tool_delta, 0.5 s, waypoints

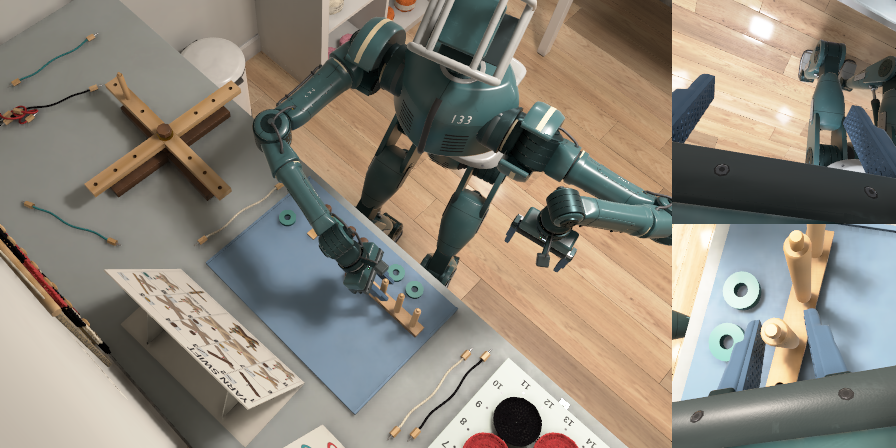R 160 1492 579, 58 79 -21, -34 0 -94, 34. L 472 1340 610, 0 100 1, -82 0 57, 110. Base. Camera 2370, 3 89 45, 100 -3 0

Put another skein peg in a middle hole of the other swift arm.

R499499511500500500474 L500500500 B500500500
